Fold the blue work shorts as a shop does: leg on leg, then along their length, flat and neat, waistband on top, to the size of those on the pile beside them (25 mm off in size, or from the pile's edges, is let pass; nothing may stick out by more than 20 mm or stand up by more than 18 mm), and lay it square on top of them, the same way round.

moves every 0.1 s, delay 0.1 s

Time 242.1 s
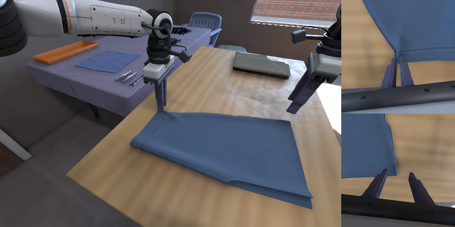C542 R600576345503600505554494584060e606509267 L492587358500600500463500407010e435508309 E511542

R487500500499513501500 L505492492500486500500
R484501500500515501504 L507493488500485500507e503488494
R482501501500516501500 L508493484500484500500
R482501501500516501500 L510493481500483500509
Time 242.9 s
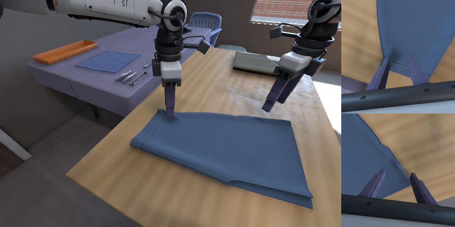C542 R584577345502600503587497549068e599505270 L500580343500600500513500401047e437498304 E511542

R477503502500517501500 L514498474500482500500
R477502501500517501504 L515498475500482499504
R478502500500516501500 L515499476500482500500
R478503500500516500500e494504506 L514501477499482500505
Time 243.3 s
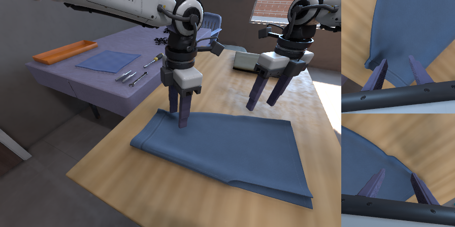C542 R575578346501600501596499527072e594504273 L505579333500600501536501407059e440492300 E511542

R479504500500516500500e494504506 L514502477499483500500
R479504500500515501503 L514502477500484500504
R479504500500515501500 L514502478500484499500e514489489
R480505500500515500500 L515503478500484499504
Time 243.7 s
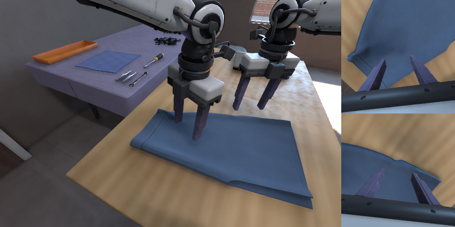C542 R564580346501600501600499501075e591505275 L512580321500600500562501422068e446488296 E511542

R480505500500514500500 L515504479500485500500
R481505500500513501503 L514504479499486500503
R482505499500512501500 L513504481499486500500
R483505499500512500500 L513504482500487499503
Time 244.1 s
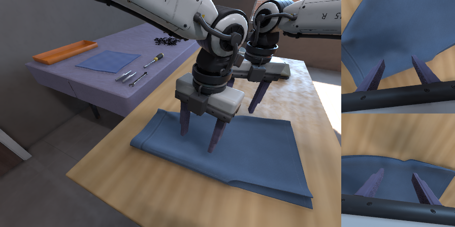C542 R556581346500600501598500481078e586505278 L518581313500600500577500436075e453484292 E511542

R484505500500511500500 L512505482500488500500
R485504500500510500500 L512505483500489500500
R487504499499508500500 L511505486500491500500
R489504499500507500503 L509504488500492499500
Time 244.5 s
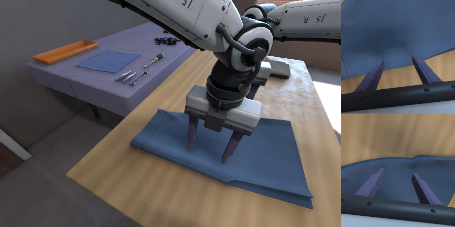C542 R548584346501600500593500463078e582505279 L524584304500600500589500453078e459482288 E511542

R494503500500504500500 L505502493
L501501498500499500503
R500500500 L500500500
hold
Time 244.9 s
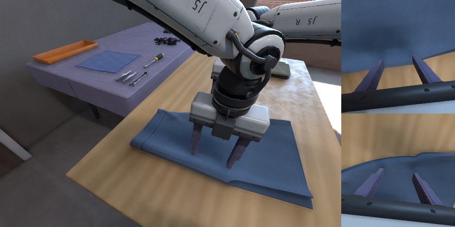C542 R546585346501600500591499459081e580505280 L526585302500600500591500459078e462481286 E511542

hold
hold
hold
R500503500 L500504500
R500507501 L500507500
